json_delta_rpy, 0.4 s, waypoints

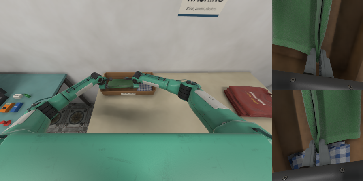R 691 19 857, 29 14 -95, 95 7 30, 7. L 680 290 854, 28 -11 -95, -96 1 -28, 7. Base. Head 0 55. Camera 129 2 1583, 57 0 -82, 0 -100 0

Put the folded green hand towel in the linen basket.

{"right": {"position": {"x": -2.0, "y": 0.0, "z": -2.0}, "grip": 0.04}, "left": {"position": {"x": 0.0, "y": 0.0, "z": -2.0}, "rotation": {"roll": 0.0, "pitch": -0.1, "yaw": 0.0}, "grip": 0.04}, "base": {"forward": -0.1, "left": 0.2, "turn_left": 0.0}}
